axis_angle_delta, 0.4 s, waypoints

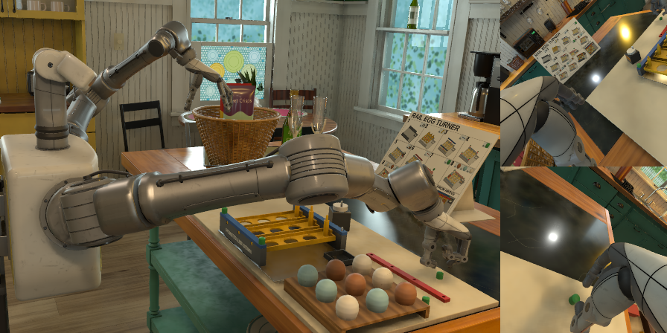R 827 -351 42, 0 0 -100, 97 -26 0, 14, tips 16 30 122, 18 72 124, 7 47 80, -11 44 71. L 543 360 296, 0 0 -100, -94 34 0, 104, tips 9 10 133, 25 -112 135, 6 -113 135, -11 -113 131. Base. Camera -71 -1136 561, 44 86 -27, 89 -44 4

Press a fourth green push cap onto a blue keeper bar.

right position: 0.0 0.0 -2.4; rotation: 0.42 -0.91 0.01 0.4; gripper: 1.3; thumb: 0.0 0.0 0.0; index: 0.0 0.0 0.0; middle: 0.0 0.0 0.0; ring: 0.0 0.0 0.0
left position: 0.0 0.0 0.0
base: 0.0 0.0 0.0
